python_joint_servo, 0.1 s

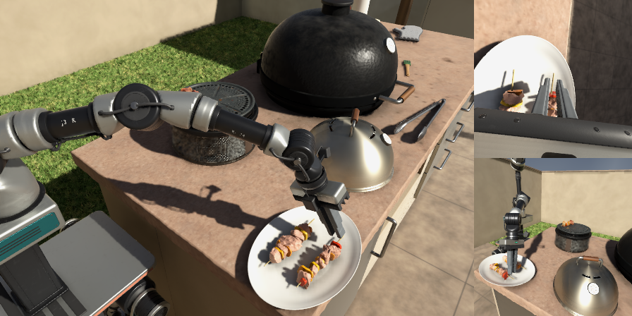R joints 37 74 -37 40 38 47 -61, 535 -626 59, 23 -38 -90, -6 -93 37, 14. Torso joints 279. Camera -66 -810 743, 60 52 -61, 65 -76 -1
arm.servo_j([0.653, 1.300, -0.640, 0.702, 0.669, 0.816, -1.062])
arm.gripper.move(0.014)
torso.move(0.279)

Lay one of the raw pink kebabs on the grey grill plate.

arm.servo_j([0.690, 1.378, -0.641, 0.581, 0.663, 0.836, -1.024])
